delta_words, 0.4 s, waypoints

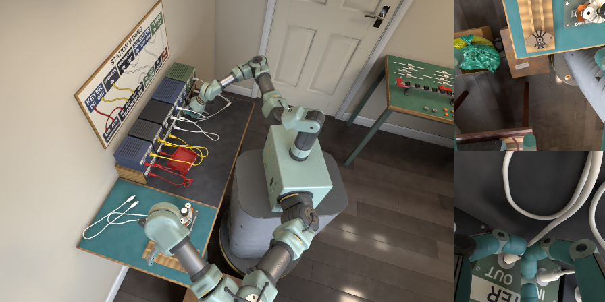R -149 1169 1038, -46 88 13, -21 4 -98, 2, tips 0 -12 133, 0 2 133, -11 5 133. L -119 880 221, 0 100 0, -6 0 100, 142, tips 0 82 147, 71 -41 147, -71 -41 147. Base. Camera 1190, 4 83 56, 100 -5 0

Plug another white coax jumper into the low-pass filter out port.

R left 2 up 3 away 2 tipaway 1 tipleft 1 close 2t500506496i492493493m508496495 L right 0 B500500500
